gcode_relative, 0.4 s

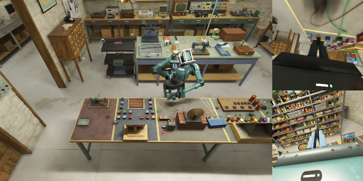R 330 -299 1494, 93 -34 -10, -34 -94 0, 11. L 308 -290 933, -29 -69 -67, 92 -40 2, 11. Base. Camera 1551 -1059 2500, -69 16 -71, 25 97 -2

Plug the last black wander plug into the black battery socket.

T1 G91 G1 X38.8 Y19.2 Z-38.0 A0.3 B1.2 C0.0 S0.0
T2 G91 G1 X10.7 Y45.5 Z8.5 A2.1 B-7.3 C-12.3 S0.0
